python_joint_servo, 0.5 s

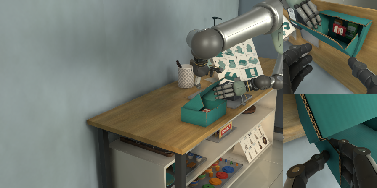R joints 36 40 -117 108 65 -23 -34, 453 -55 860, 85 45 -27, -37 88 31, 0, tips 0 -8 144, 23 7 147, 0 7 146, -23 7 147. L joints 52 74 -69 133 -43 -9 51, 427 144 991, 28 -60 -75, 3 78 -62, 66, tips 0 43 145, 23 -41 147, 0 -41 147, -23 -41 147. Torso joints 807. Base. Camera -378 1564 1473, 61 -73 -32, -78 -63 -4
right.servo_j([0.636, 0.704, -2.039, 1.888, 1.135, -0.410, -0.597])
right.gripper.move(0.000)
right.move_thumb(0.000, -0.008, 0.144)
right.move_index(0.023, 0.007, 0.147)
right.move_middle(0.000, 0.007, 0.146)
right.move_ring(-0.023, 0.007, 0.147)
left.servo_j([0.907, 1.283, -1.211, 2.327, -0.755, -0.151, 0.892])
left.gripper.move(0.066)
left.move_thumb(0.000, 0.043, 0.145)
left.move_index(0.023, -0.041, 0.147)
left.move_middle(0.000, -0.041, 0.147)
left.move_ring(-0.023, -0.041, 0.147)
torso.move(0.807)
base.move(0.000, 0.000, 0.000)

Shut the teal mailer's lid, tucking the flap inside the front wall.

right.servo_j([0.640, 0.706, -2.042, 1.888, 1.127, -0.407, -0.595])
right.move_thumb(0.000, 0.005, 0.139)
right.move_index(0.023, -0.009, 0.138)
right.move_middle(0.000, -0.003, 0.141)
right.move_ring(-0.023, -0.013, 0.136)
left.servo_j([1.085, 0.897, -1.202, 2.132, -1.047, 0.022, 1.349])
